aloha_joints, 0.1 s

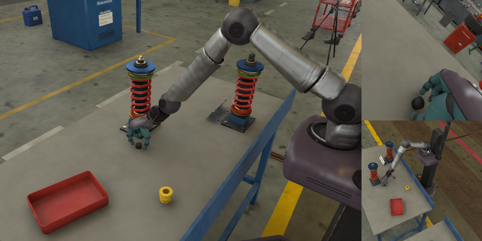R joints -8 65 3 82 26 -4 -28, 673 123 758, 0 0 -100, 98 17 0, 23, tips 15 21 125, 15 74 125, 7 44 74, -10 40 65, -21 40 59. Torso joints 695. Base. Camera 65 869 1502, 42 -72 -55, -84 -54 7
[-0.138, 1.134, 0.052, 1.425, 0.446, -0.068, -0.486, 0.24, 0.015, 0.021, 0.125, 0.015, 0.074, 0.125, 0.007, 0.044, 0.074, -0.010, 0.040, 0.065, -0.021, 0.040, 0.059, 0.695, 0.000, 0.000, 0.000]

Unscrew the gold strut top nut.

[-0.150, 1.093, 0.034, 1.443, 0.454, -0.043, -0.480, 0.49, 0.015, 0.005, 0.124, 0.015, 0.089, 0.125, 0.007, 0.044, 0.073, -0.010, 0.041, 0.065, -0.021, 0.039, 0.059, 0.695, 0.000, 0.000, 0.000]
